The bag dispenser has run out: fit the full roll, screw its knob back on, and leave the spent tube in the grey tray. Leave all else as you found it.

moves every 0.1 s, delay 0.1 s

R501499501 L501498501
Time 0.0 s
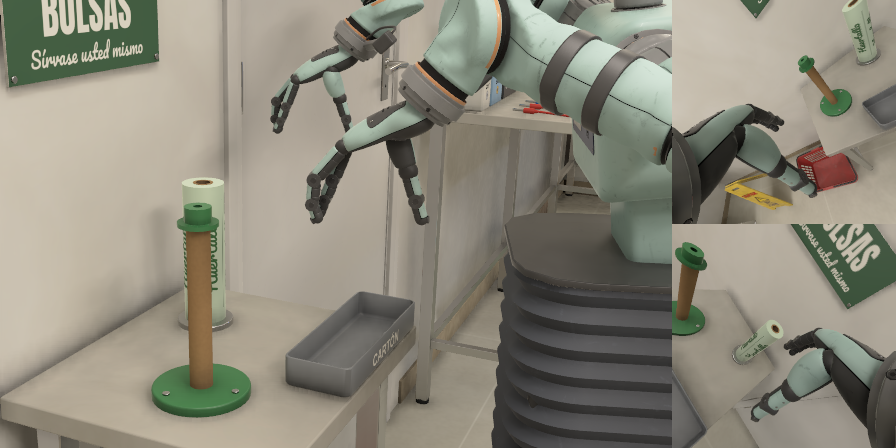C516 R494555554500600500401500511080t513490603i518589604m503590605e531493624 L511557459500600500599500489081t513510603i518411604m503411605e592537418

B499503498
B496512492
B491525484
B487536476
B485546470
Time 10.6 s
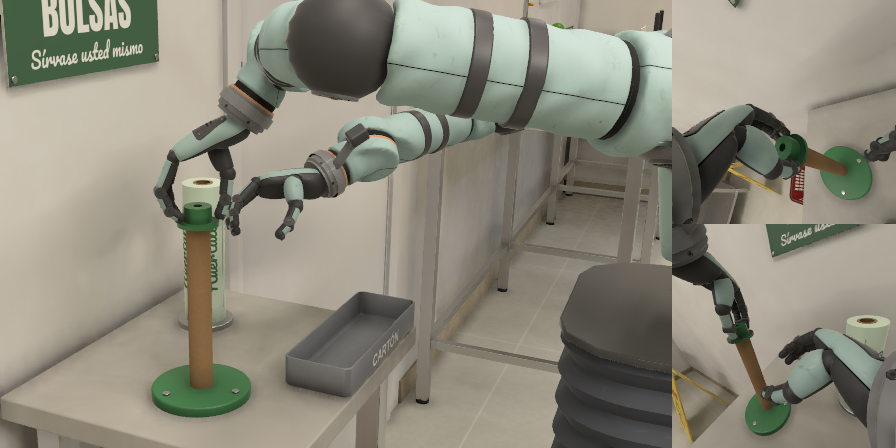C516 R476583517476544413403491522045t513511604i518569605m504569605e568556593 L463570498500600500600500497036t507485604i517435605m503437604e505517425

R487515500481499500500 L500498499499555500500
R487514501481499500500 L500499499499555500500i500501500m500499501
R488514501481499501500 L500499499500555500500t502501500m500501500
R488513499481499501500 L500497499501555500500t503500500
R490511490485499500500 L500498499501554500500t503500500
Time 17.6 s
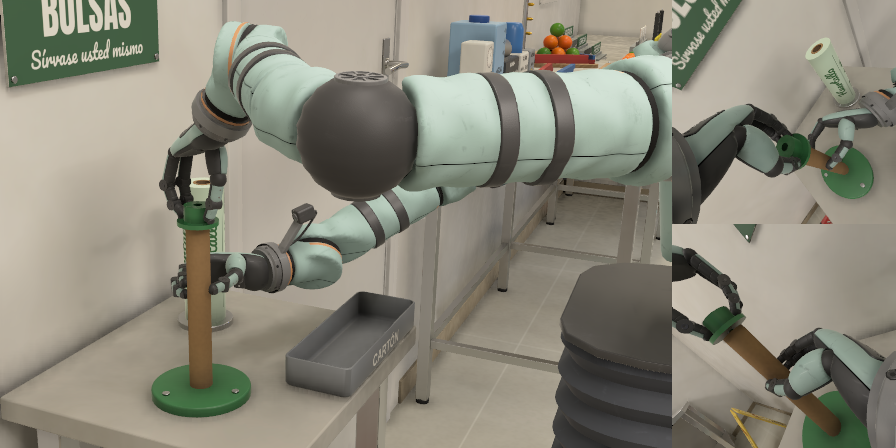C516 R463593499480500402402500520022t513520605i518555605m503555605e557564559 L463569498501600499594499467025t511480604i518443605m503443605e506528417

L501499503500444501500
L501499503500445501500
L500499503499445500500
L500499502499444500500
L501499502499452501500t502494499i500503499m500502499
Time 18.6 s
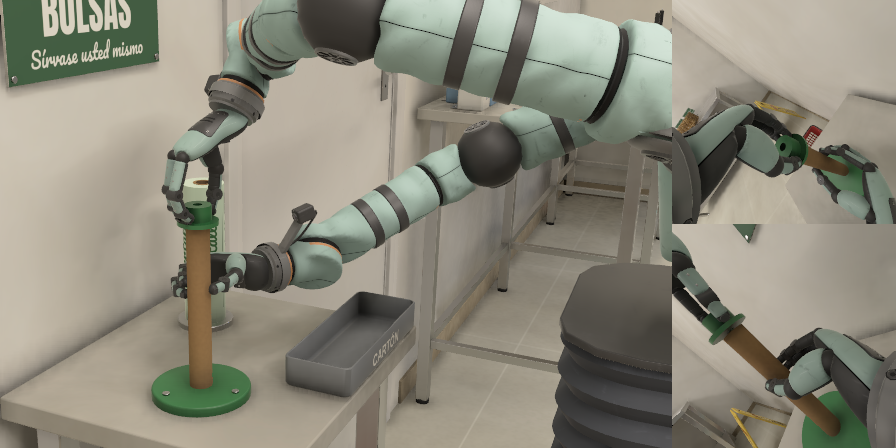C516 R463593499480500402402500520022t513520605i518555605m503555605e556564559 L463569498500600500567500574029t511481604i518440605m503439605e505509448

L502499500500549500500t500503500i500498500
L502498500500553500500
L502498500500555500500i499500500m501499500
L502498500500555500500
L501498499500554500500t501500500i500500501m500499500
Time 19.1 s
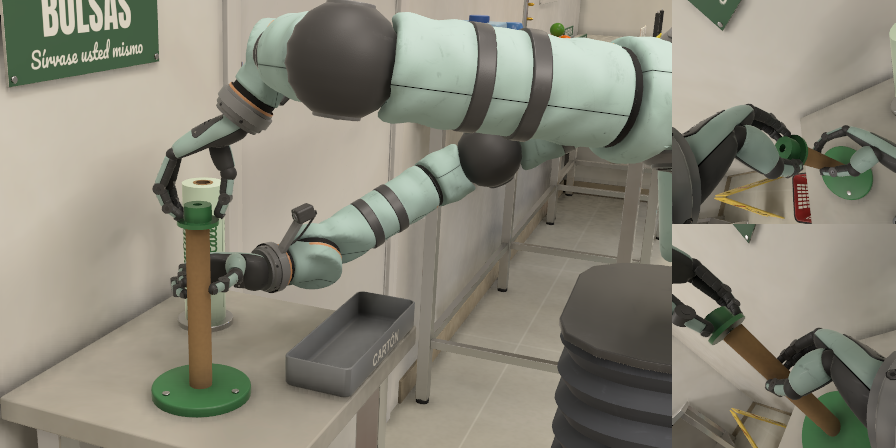C516 R463593499480500402402500520022t513520605i518555605m503555605e556564559 L463569498500600499597500476034t510484604i517438605m504437605e505519423

L501498499500554499500i501499500
L501498500501555499500t502500500
L501498500501555500500
L501498499501554500500
L501498500501554499500
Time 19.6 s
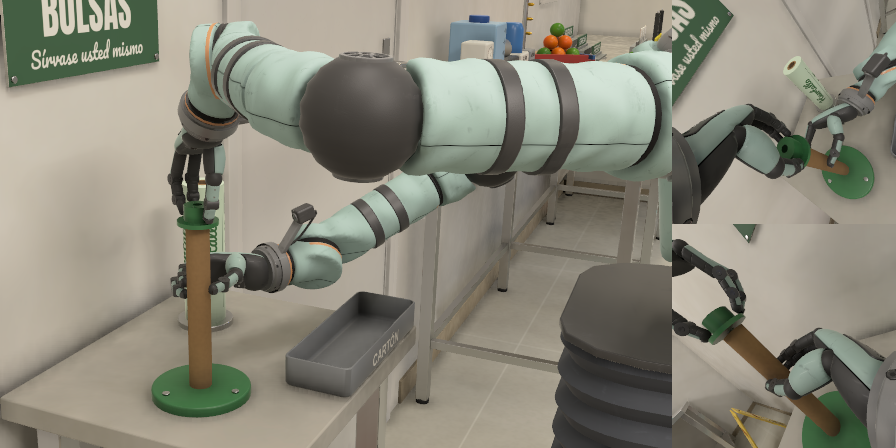C516 R463593499480500402402500520022t513520605i518555605m503555605e556564559 L463569498500600499539499408034t512484604i518437605m503437605e507527413

L501498500501554499500
L501498500500554500500
L502499500500555500500
L502498501500555500500
L501497501500548501500t500496500i500504500m500505500e495498563
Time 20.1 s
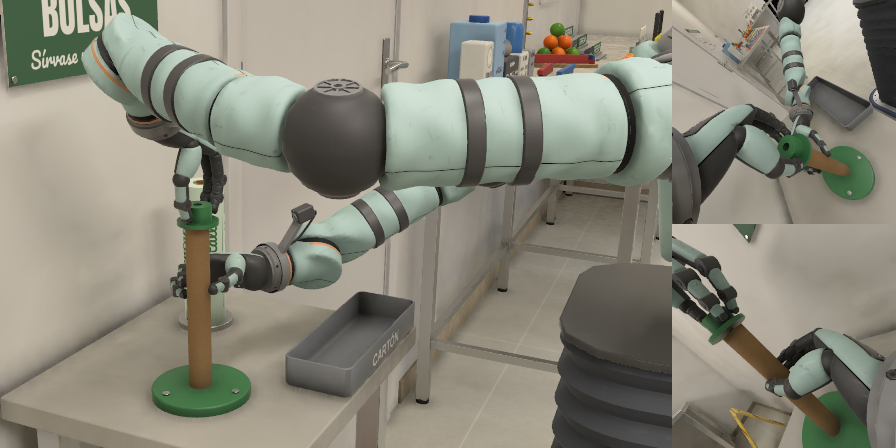C516 R462593499480500402402500520022t513520605i518555605m503555605e556564559 L463568498500600501435501424034t512484604i518437605m503437605e503532435

L501498501499535501500
L502499500498520500500t500496500i500504500m500505500
L503498500498506501500t500501500i500499500m500499500
L503498500499486501500t500495500i500502500m501500500
L503498500499464500500t501490498i499506499m500502499e502517456
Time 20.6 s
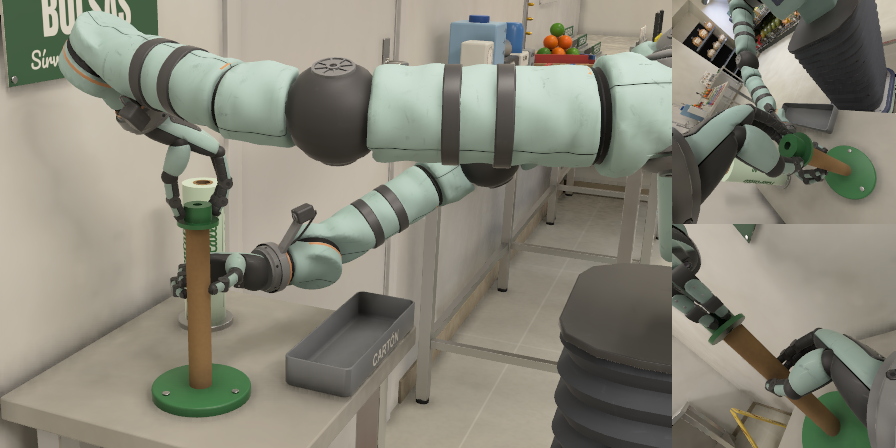C516 R463593499480500402402500520022t513520605i518555605m503555605e556564559 L463569498500600500423500436030t512483604i518440605m503441605e503532444

L502498499499450500500t501487497i499507498m500503499
L502498500500445501500t502487497i500506498m500503499
R503498501 L502498502501445501500
L502497503501446501500t504488497i500508498m500504499
L502497503501445500500i499507499
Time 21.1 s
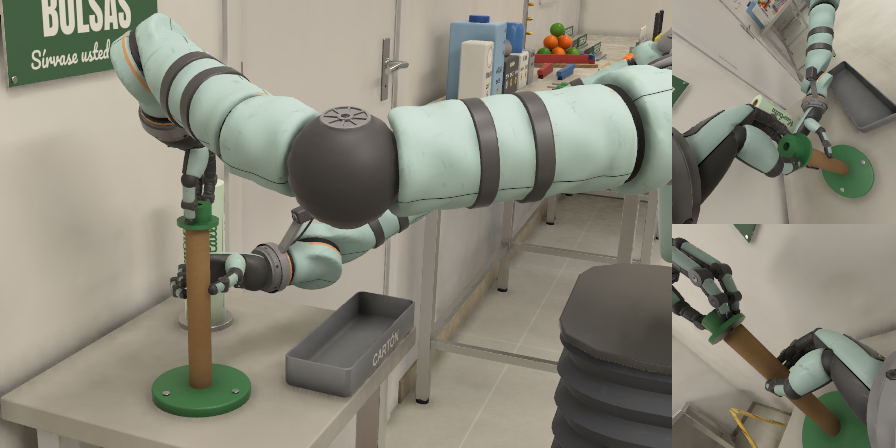C516 R463593499480500402402500520022t513520605i518555605m503555605e557564560 L463569497500600498510498401024t510480604i518443604m503444604e506536418

L502497503501445500500i499507499
L503497503501446501500
L502498503501446501500
L502498504501445501500
L502497504500445501500t506487497
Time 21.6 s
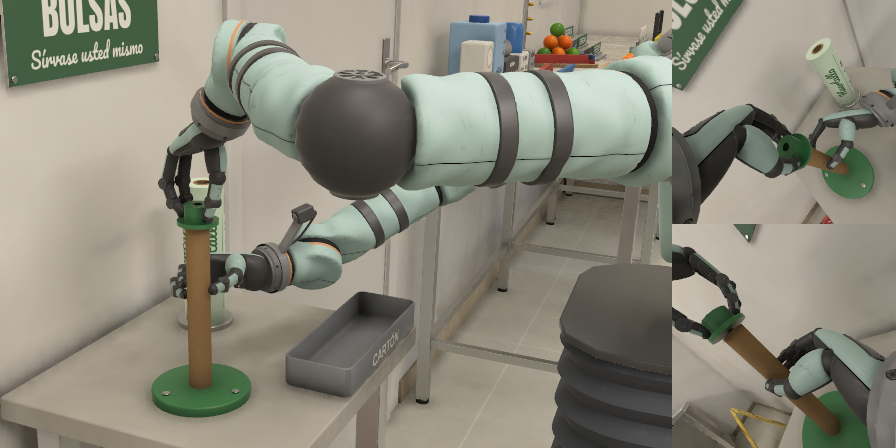C516 R463593499480500402402500520022t513520605i518555605m503555605e557564559 L463569498501600500590499457024t509480604i518443605m503444604e506527416

L501497504500445501500
L501498504500445501500
L501498503499445501500e494476550
L500497503499445501500t508487497
L500497503499452501500t504494499i500504499m500502499
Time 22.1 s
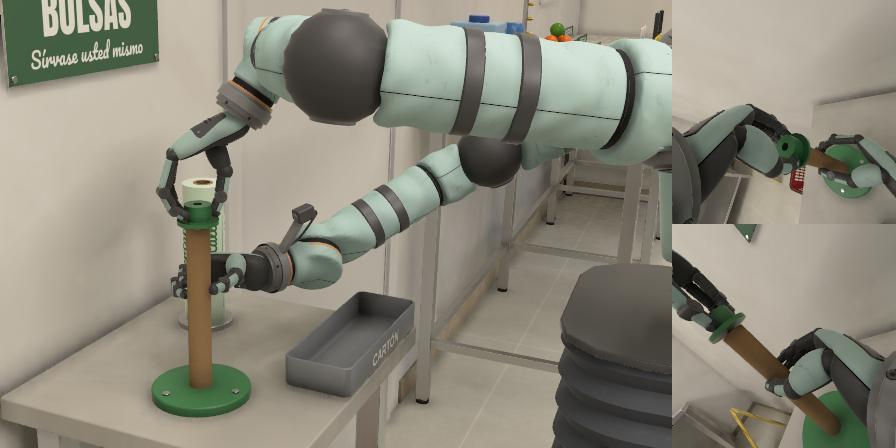C516 R463593499480500402402500520022t513521605i518555605m503555605e557564559 L463569498501600500583499555024t509479603i518443605m503443604e503516439

L500497503499465501500t500501500i500501500m500501500e504480539
L500497502500478501500i500499500m500500499e506479526
L501497501500490501500t500502500i500499500m500499500
Lt500502500i500498500
Lt500503500i500498500m500499500
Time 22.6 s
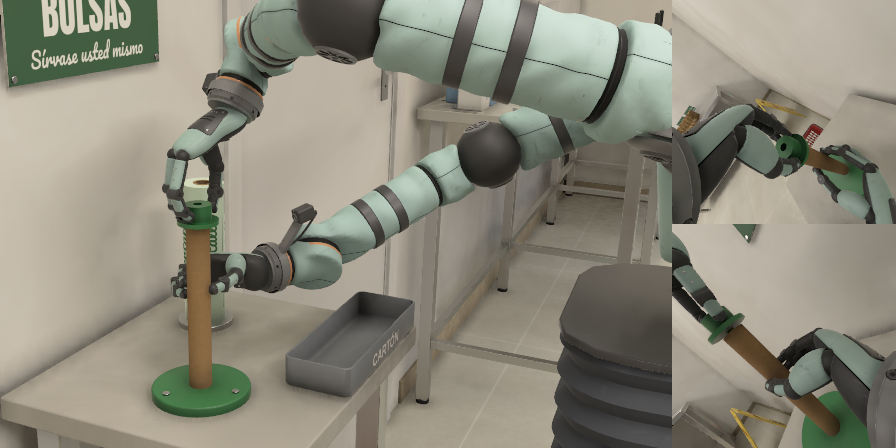C516 R463593499480500402402500520022t513521605i518555605m503555605e556564560 L463568498500600500559500581031t509483604i518439605m503439605e505508450

Lt500502500
L501498501
L501498501500504500500
L501498500500523500500
L502499500500543500500
L502499500500553500500m501501499
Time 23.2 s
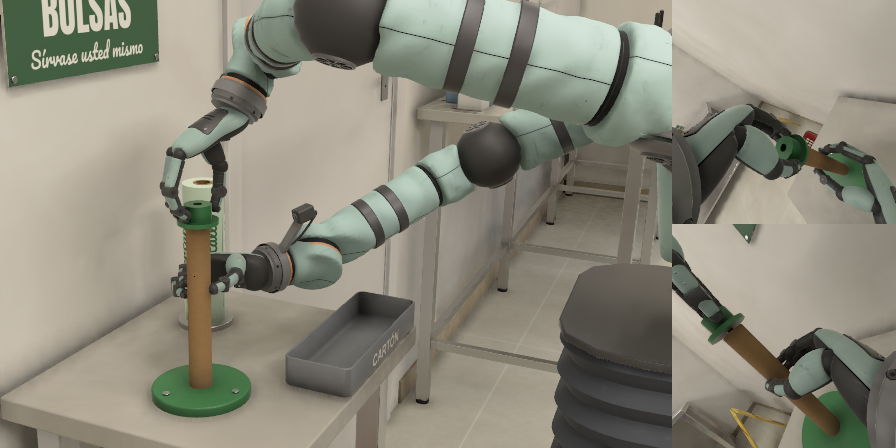C516 R463593499480500402402500520022t513521605i518555605m503555605e556564560 L463568498501600499582500557032t509483603i518439605m502438605e504511441

L502498500500555500500
L502498500501555500500t502501500i500499500m500499500
Rt501514496i500491497 L502498500501555500500t503501501m500498501
L503499500500555500500i500499500
L503499500500555500500i500499500
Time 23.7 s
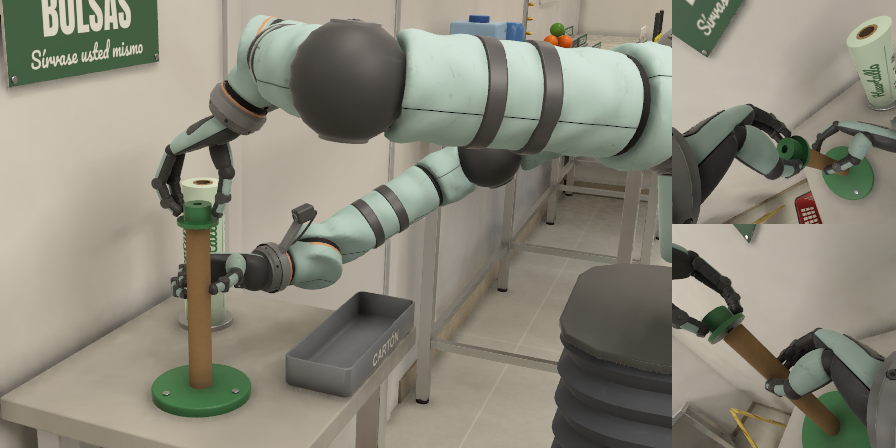C516 R463593499480500402402500520022t513520604i518554605m503555605e556564560 L464568498500600498585499448034t511484604i518438605m503438605e506522417

L501498500501555499500t501500500
L501498500501555499500
L501499500501555499500
L501499500501555499500
L501498500501555500500
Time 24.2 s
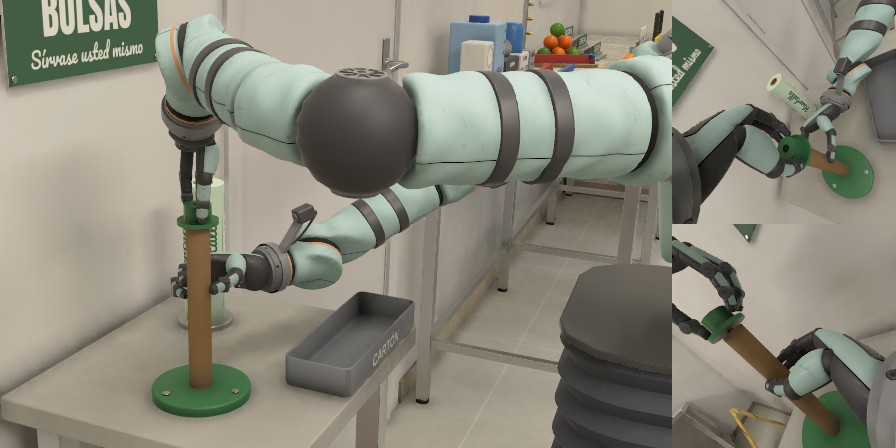C516 R463593499480500402402500520022t513520604i518554605m503555605e556564560 L463568498500600499499499400034t512484604i518437605m503437605e506531417

L501499500500555500500
L502499501500555500500
L502497501500553500500t501498500i500503500m500502500
L502497501499541501500t501495500i500505500m500505500e497497560
L502499500498526501500i500505500
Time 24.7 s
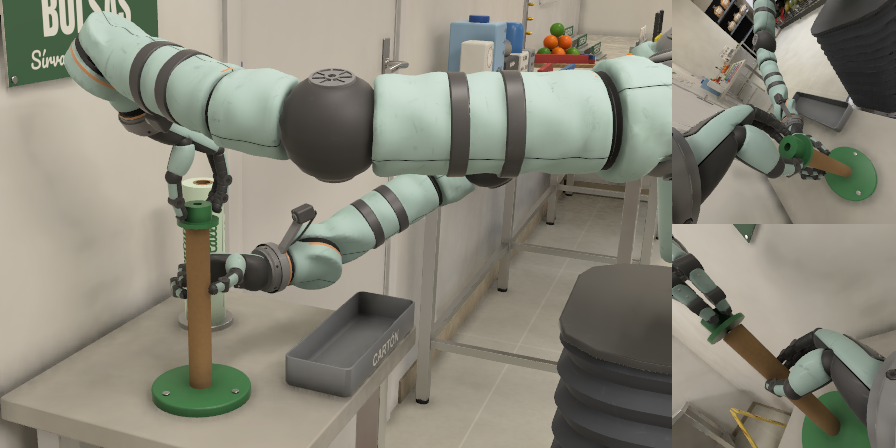C516 R462593499480500402402500520022t513520604i518554605m503555605e556564559 L463568498500600501424501435030t513482604i518440605m503439605e503532443

Lt500501500i500502500m500502500
L502498500499497501500t500497500i500501500m500499500
L502498500499476501500t500491498i500504498m500501499
L502498500499456500500t501486497i500507498m500503499
L503499500500447500500
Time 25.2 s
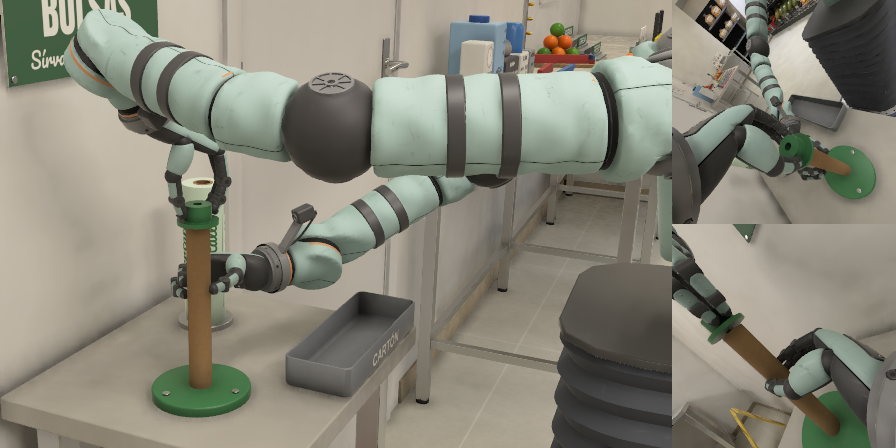C516 R462593499480500402402500520022t513520604i518554605m503555605e557564559 L463568498500600499451499413024t510480604i518443605m503443604e503535435

L503498501500445500500t504487497i499508498m500503499
L503498502500445500500
L503498503501445501500t506487497
L503498503501446501500
L503498503501446501500e503487490
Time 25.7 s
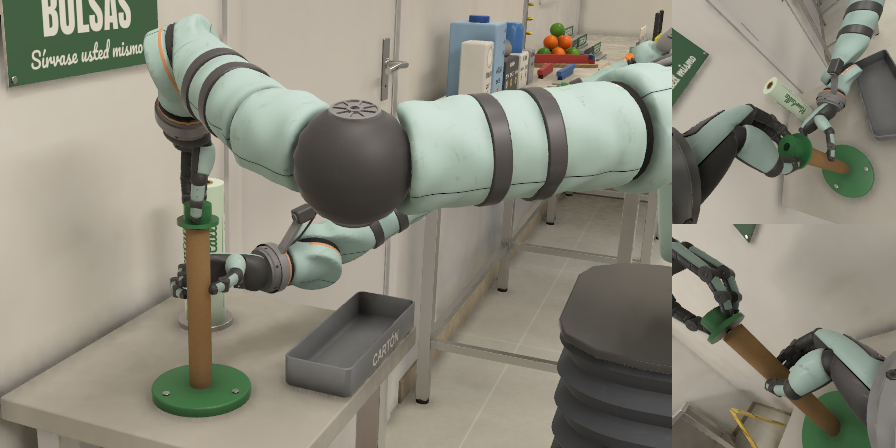C516 R463593499480500402402500520022t513520604i518554605m503555605e557564559 L463568497500600498540499408023t510480604i518443604m503444604e507533414

L502498503501445501500
L502498504501445501500
L502498504501445500500
L501498504500445500500t507487497
L501498504500445501500
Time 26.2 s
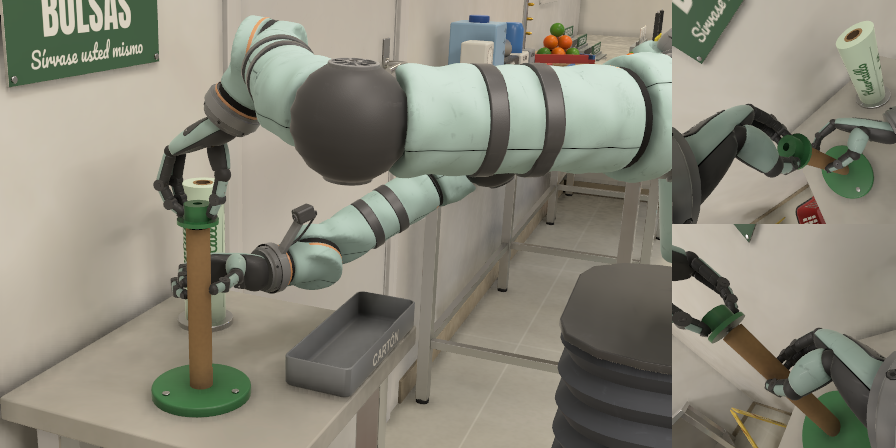C516 R463593499480500402402500520022t513520604i518554605m503555605e557564559 L463568497501600500600499497023t510479604i517443605m503444604e505525422

L501498504499445502500e492478548
L501498504499445501500e496473551
L500498503499448501500t506490498i500506499
L500497503499459501500t502497500i500503500m500501500
L500498503499472501500t500501500i500501500m500500499e506477534
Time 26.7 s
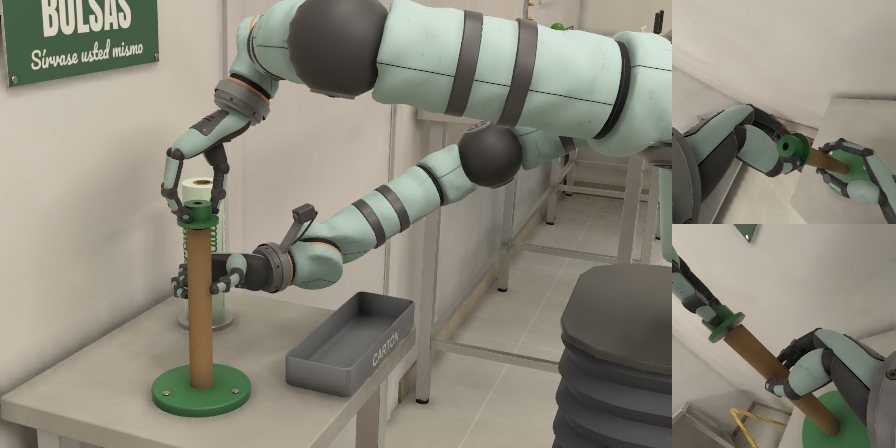C516 R463593499480500402402500520022t513520604i518554605m503555605e557564559 L463568498501600500566500575025t509479604i517441605m503442605e504513445

L500498502t500502500i500500499m500500499
L501497502500501501500t500503500i500499500m500499500
L501498501500523501500t501503500i500498500m500499500
L502498501500544500500
L502498500500553500500
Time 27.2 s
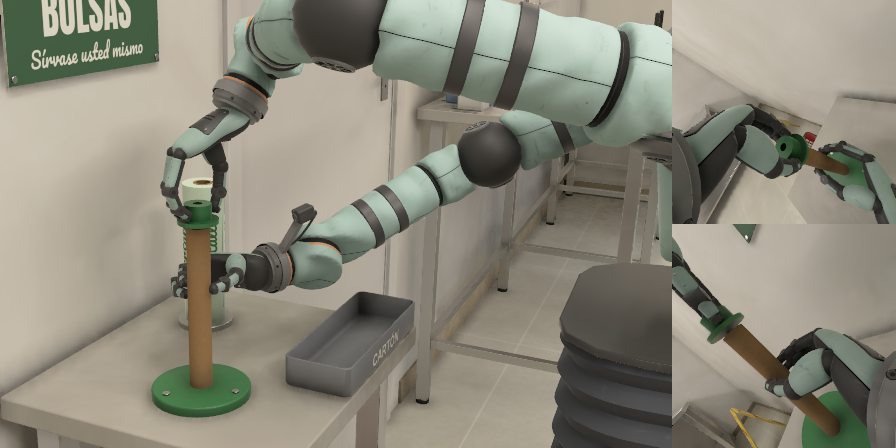C516 R463593499480500402402500520022t513520604i518554605m503555605e556564559 L463568498501600499584500554031t510483604i518439605m502438604e504512440

L502498500500554500500
L502498500500554500500e505519456
L502498500501554500500t501501500i500499500m501499500
L502498500501554500500
L502498500501554500500t502501500
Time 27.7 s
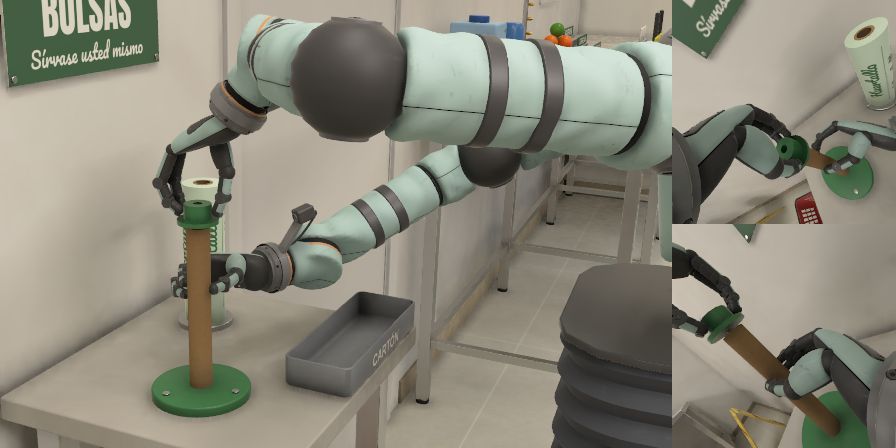C516 R463593499480500402402500520022t513520604i518554605m503555605e557564559 L464568498500600499590499456033t510484604i518438605m503439604e506521417

L501499500500554500500i500499500m500499501
L501499500500554499500t502500501m500499501
L501499500501554499500m500499501
L501499500501554499500
L501499500500555500500
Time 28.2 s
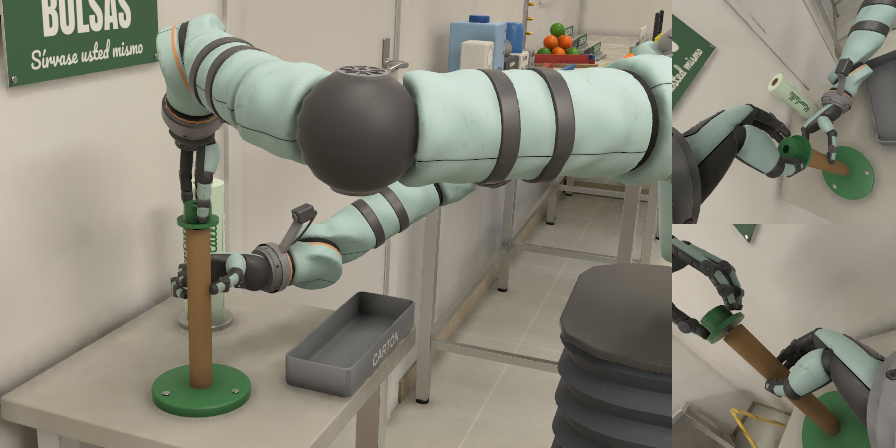C516 R463593499480500402402500520022t513520604i518554605m503555605e557564559 L463568498500600499510499401034t513484605i518437605m503437605e506530416

L501498500500555500500
L502498500500554500500
L502498500500552500500t500496500i500502501m500503500
L501498500499542501500t500494500i500504501m500505500e497498561
L502499501499529501500i500505500m500505500
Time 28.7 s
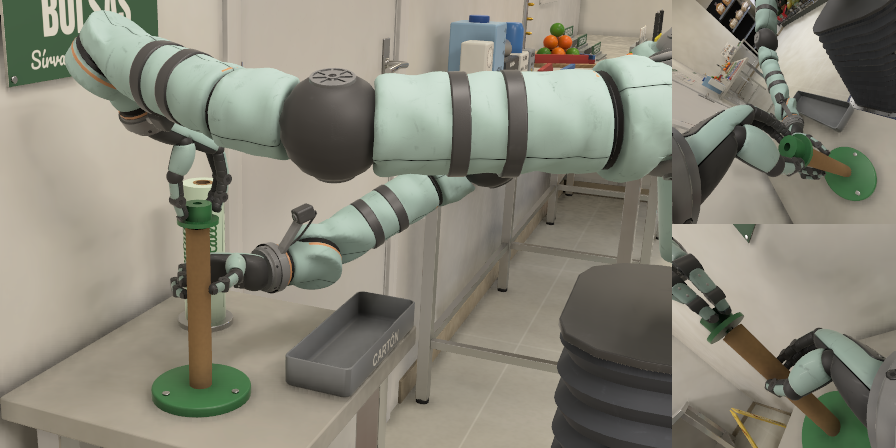C516 R462593499480500402402500520022t513520604i518554605m503555605e557564559 L463568497500600501425501434030t513482605i518439606m503440605e503532443

L503500500498515501500t500498499i500502499m500500499
L503498500t500494498i500503499m500500499
Lt501489497i500506498m500501499
Lt501487497i500507498m500503499
L503498501499496500500t501487497i500508498m500503499
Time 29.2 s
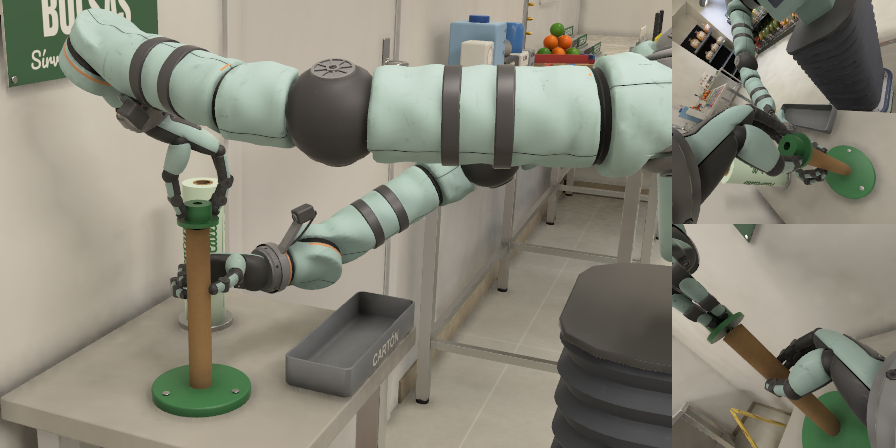C516 R462593499480500402402500520022t513520604i518554605m503555605e557564559 L463568497500600500417500444025t513479604i518442605m503443604e503531449

L503498501500477500500
L503498501500456500500t501487497
L503498500500446500500m500501500
L503497501500445501500t503486497
L503498502501445501500
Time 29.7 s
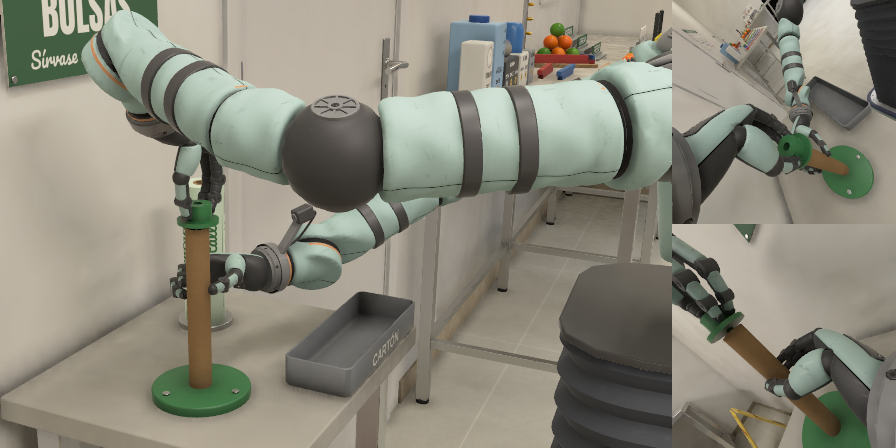C516 R462593499480500402402500520022t513520604i518554605m503555605e557564559 L463568497500600498488498401024t510480604i518443605m503443604e505536424

L502498503501445501500t505487497m500502500
L502497503501445500500
L502498503501444500500
L502498504501444501500t506486497i499506499
L502498504501444501500
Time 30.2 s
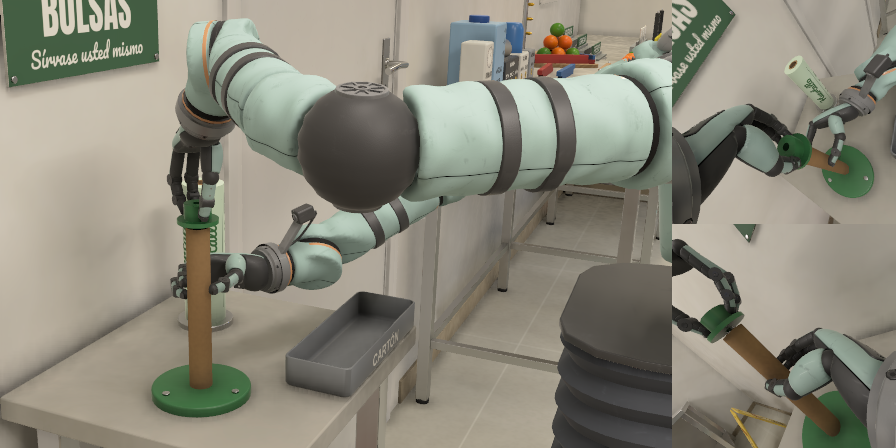C516 R463593499480500402402500520022t513520604i518554605m503555605e557564559 L463568497500600499580499440024t510479604i518443605m503443604e507529414

L502498504501445501500
L501498504500445501500
L500498504499444500500t508487497m500503499
Rt502514497i499491497 L500498503499444501500
L500498503499444501500
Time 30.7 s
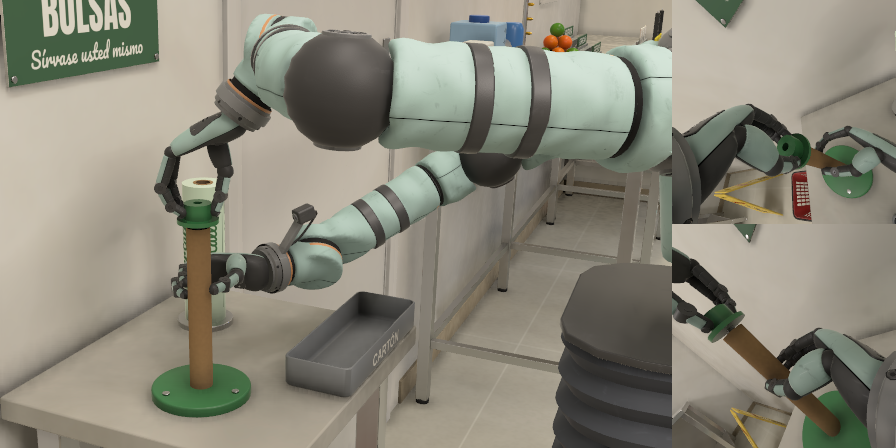C516 R463593499480500402402500520022t513520604i518554605m503555605e557564559 L463568498501600500592499538024t511479604i517442605m503443605e503520432

L500498503499447501500t506491498i500505499m501502499
L500498503499459501500t502497500i500502500m500501500
L500498503499473501500t499501500i500501500m500500501e506476533
L500497502t500502500i500499500m500499500
L501497501500503501500t500502500
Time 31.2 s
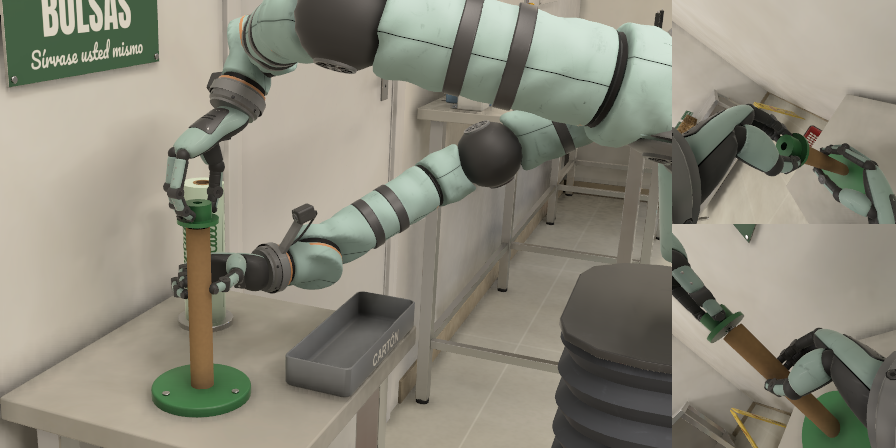C516 R463593499480500402402500520022t514520605i518554605m503555605e556564559 L463568498500600500560500580028t510480604i517440606m502440606e505509450

L501498500500525500500t500503500i500498500m500499499
L501498500500544500500t500504500i500497499m500498499e497512461
L502498500500552500500
L503498501500554500500i500499500
L502498500500554500500t501501500
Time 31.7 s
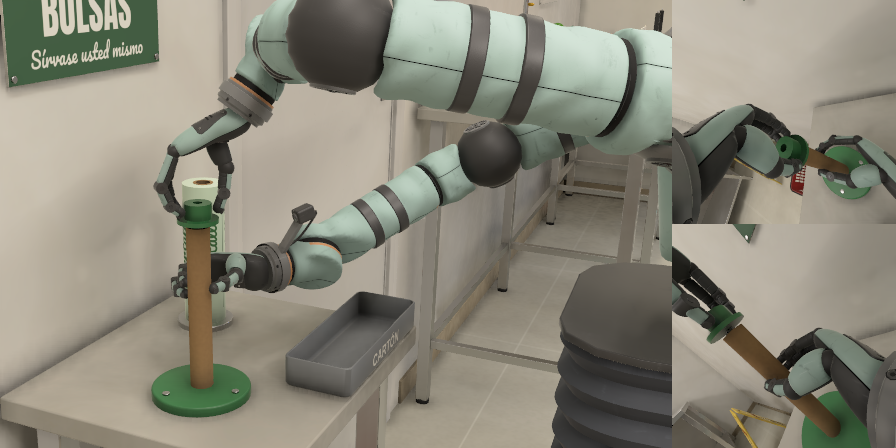C516 R463593499480500402402500520022t514520605i518554605m503555605e557564559 L463568499500600499599500516034t510484604i518437605m502437604e504515430

L501498500500554500500t502501500m501500500
L501498499501554500500m501500501
Rt500515496 L502498499501554500500t502500500
L502499499500554500500
L501499500500554499500
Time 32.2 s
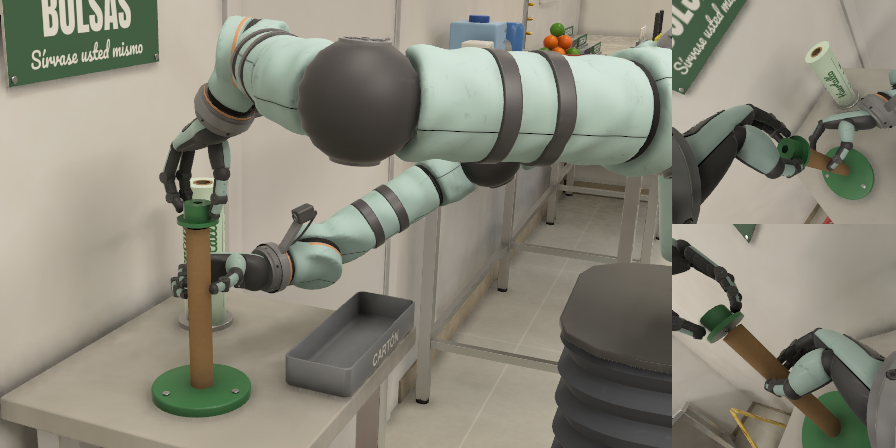C516 R463593499480500402402500520022t513520605i518554605m503555605e557564559 L464568498499600498565499424035t512485604i517437605m503437605e508524413

L500499500501554499500
L500499500501554499500
L501499500500554500500
L502498500500555500500
L502498500500555500500
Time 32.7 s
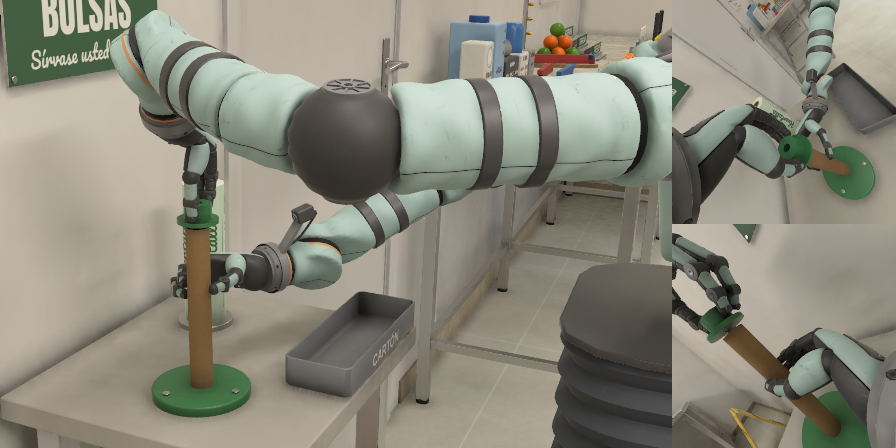C516 R463593499480500402402500520022t513520605i518554605m503555605e557564559 L463568497500600500459500409035t513485604i517437605m503437605e504532425

L501498500500552500500t500498500i500503500m500503500e492499564
L501498501499541501500t500495500i500505500m500505500e497499559
L502499501499528501500i500505500m500505500
Lt500496500i500504500m500504500
L503498499498498501500t500498500i500501500m500500499
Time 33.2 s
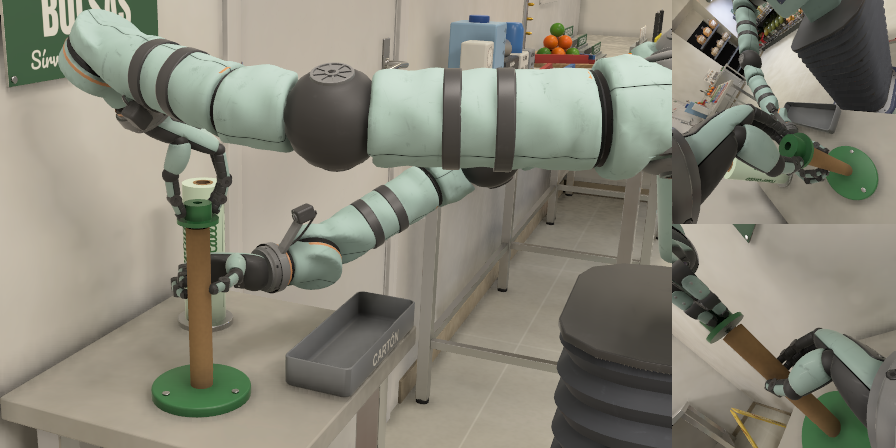C516 R463593499480500402402500520022t513520605i518554605m503555605e556564560 L463568498500600501419501442027t513482605i517442606m503443605e503531448

L503498499498476500500t500493499i500504499m500501499
L502498500499455500500t501487497i500507498m500502499
L502498500500446501500i500507498
L503498501500445501500t504485497i500508498m500504500
L503498502500445500500
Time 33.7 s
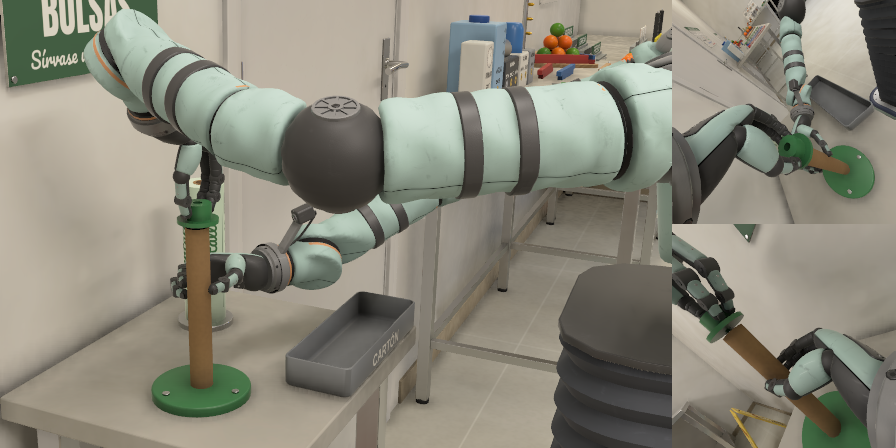C516 R462593499480500402402500520022t513520605i518554605m503555605e557564560 L463568497500600499480498402024t510480604i518443605m503444605e505536424

L502498502501445500500i499509498m500503499
L503498502501446501500t506486497i499508498
L503498503501446501500t506488497i499507498e503487490
L503498503501445500500t506490498i500506499m500502500
L502498504501445501500t506491498
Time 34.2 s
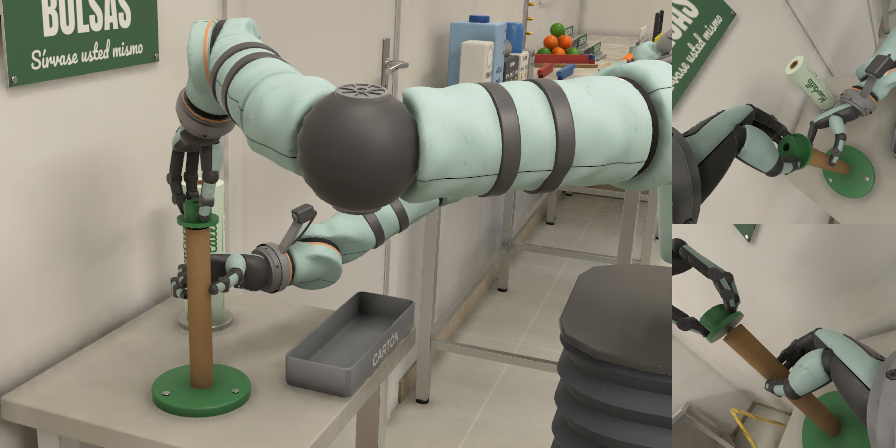C516 R463593499480500402402500520022t513520605i518554605m503555605e556564560 L463568497501600499573499432024t510480604i517443605m503444605e507530413

L502498504500445501500t506490498
L502498504500445501500t507490498
L501498504500445501500t507491498
L501498504500445501500t507492499e493477546
L501498504499445501500i499505499m501502499e496475552
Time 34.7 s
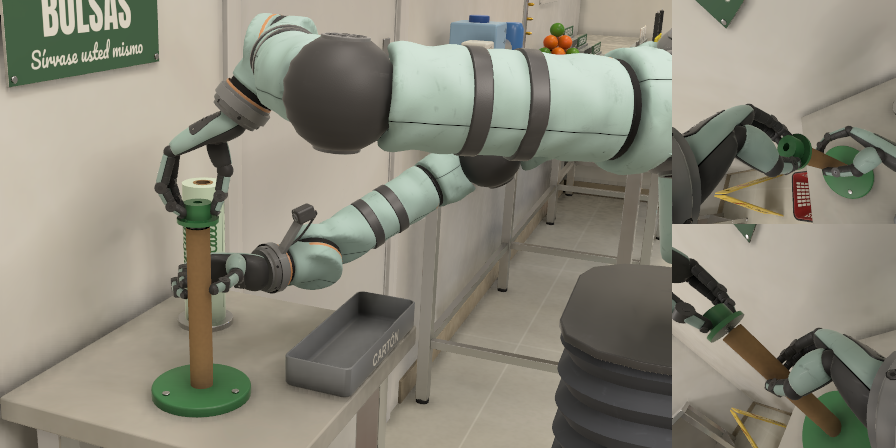C516 R463593499480500402402500520022t513520605i518554605m503555605e556564560 L463568497501600500593499537024t510480604i518443606m503444605e503520431

L501498503499447501500t505494499i500504499e500476552
L500498503499459501500t501498500i500502500m500501500
L500498503499472501500t499501500i500501500m500501500e506478533
L500497502500485501500t500502500i500499500m499500500
L501497502500494501500t500502500m500500499
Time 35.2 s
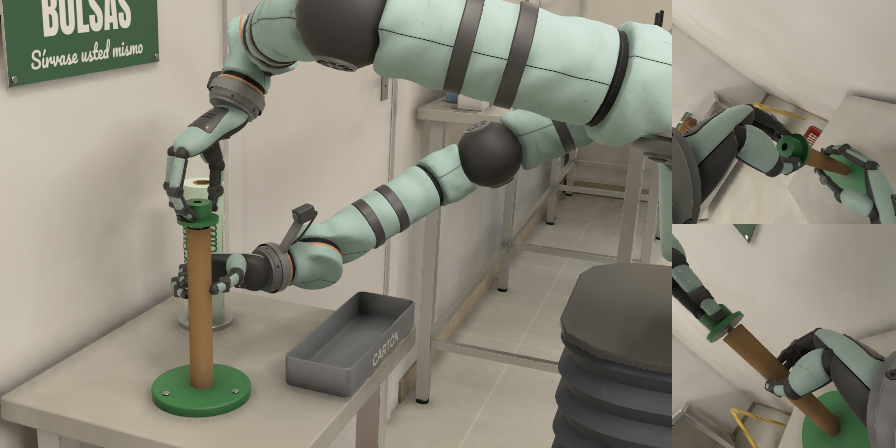C516 R463593499480500402402500520022t513520605i518554605m503555605e556564559 L463568498500600500560500580028t510481604i518441606m503441606e505509450

Lt500503500i500498500m500499500
Lt501504500i500495500m501496500
Lt502502500i500495499m501497499
L501498500500501500500t502501500i500498499m501497499
L501498500500516500500t502500500m500499500
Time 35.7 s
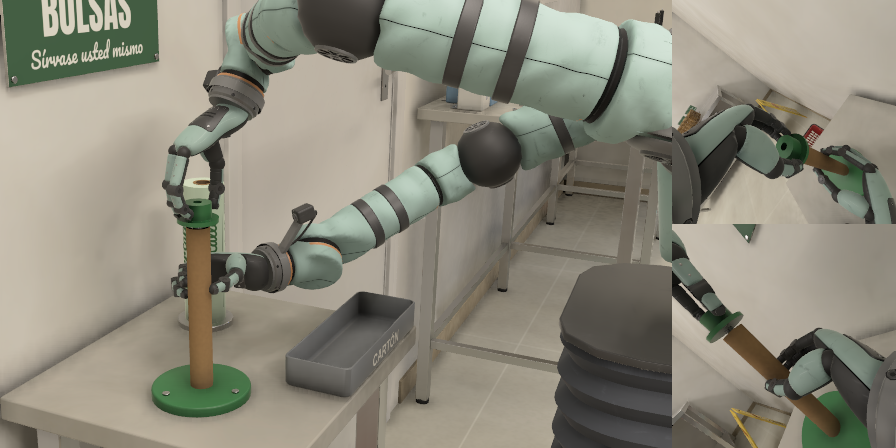C516 R463593499480500402402500520022t513520605i518554605m503555605e556564559 L463568499500600500562500579036t511484604i518436605m503436605e505508450

L502499500500536500500
L502499500500548500500m500501500
L502498500500551500500
L502498500501552500500e503519455
L502499500501552500500
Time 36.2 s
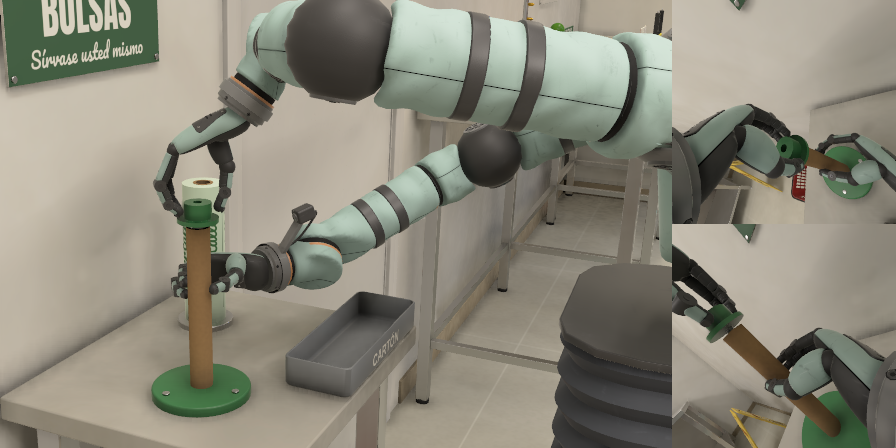C516 R463593499480500402402500520022t513520605i518554605m503555605e556564559 L463568499500600499600500500035t512484604i518436605m503437605e504516428

L502499500500552500500
L502499500500552500500
L502498500501552500500
L501498499501552499500
L501499499501552499500
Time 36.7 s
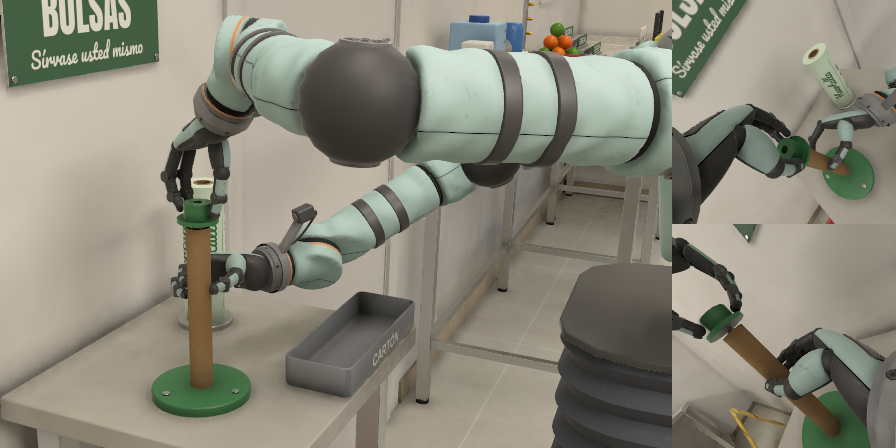C516 R463593499480500402402500520022t513520605i518554605m503555605e557564559 L464568498500600498563499422035t512484604i518436605m503437605e508524413

L501499500501551499500
L501498500501552500500
L501498501500552500500
L501499500500552500500
L502499500500552500500t500499500m500501500
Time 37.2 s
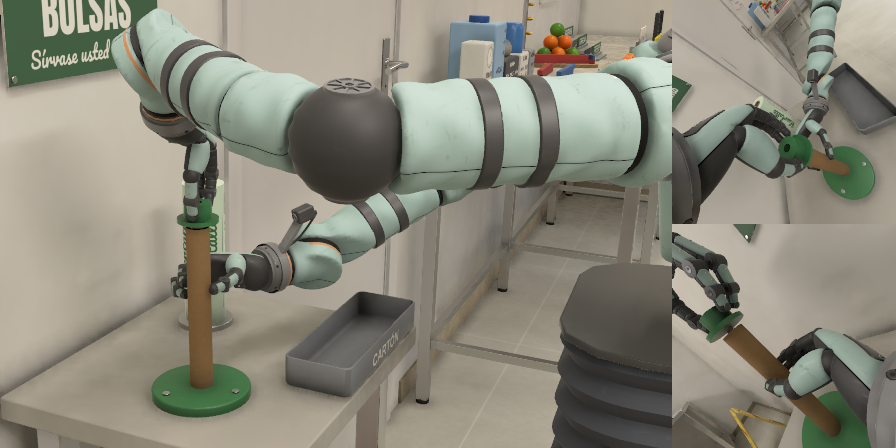C516 R463593499480500402402500520022t513520605i518554605m503555605e557564559 L463568497500600500471500404035t512484604i518436605m503437605e504532425

L502498501500542500500t500495500i500504500m500505500
L502498501499528500500
L502498500499514501500t500501500i500504500m500505500
L502499500499502501500i500504500e500504508
L502499501499483500500t499497500i500501500m500499500
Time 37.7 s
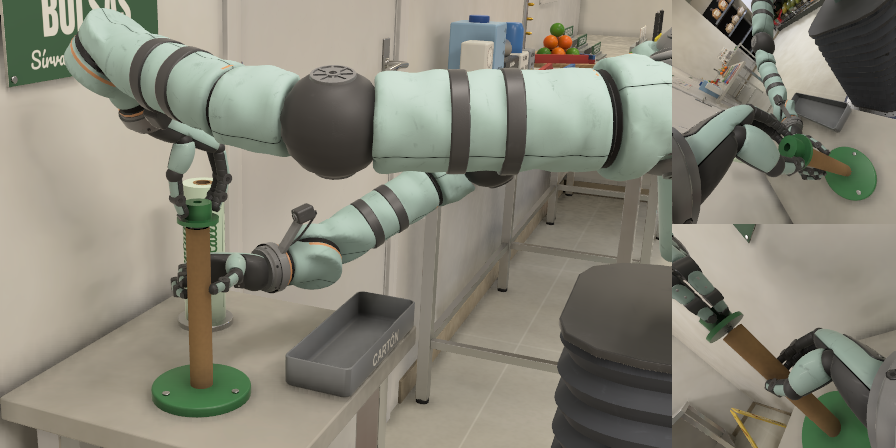C516 R463593499480500402402500520022t513520605i518554605m503555605e557564559 L463567497500600501433501426029t513484604i518441605m503443605e503532438

L502499501499463500500t500491499i500502500m500501500
L502498500499452501500t501486497i500505499m500502499
L502498501500449501500t502485497i500506499m500504499
L502498502501449500500t503486497i499508498m500505499
L502497503501449500500
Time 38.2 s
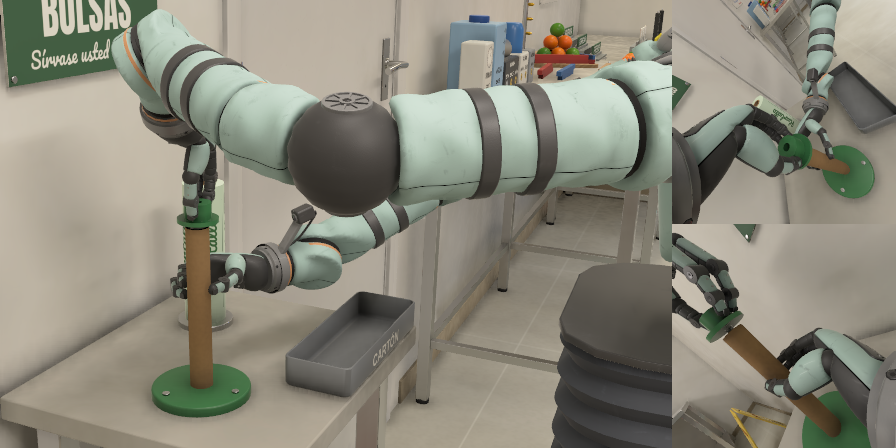C516 R463593499480500402402500520022t513520605i518554605m503555605e557564559 L463568497500600499510499401025t511480604i518443605m503443605e506533417

L502497503500449501500
L502498503500449501500t504486497
L502498503501449500500
L502497503501449500500
L502498503500449501500
